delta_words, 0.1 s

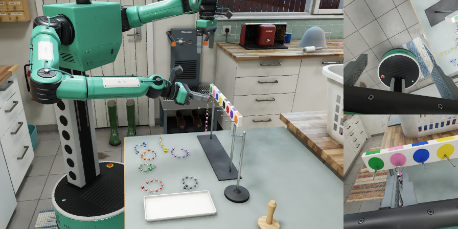R 133 434 1080, 94 29 18, 18 1 -98, 7. L 149 281 1283, 0 100 0, -50 0 -87, 110. Camera 640, 0 42 91, 100 -1 0

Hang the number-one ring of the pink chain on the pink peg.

R right 5 down 2 tipaway 0 open 1 L right 0 tipaway 0
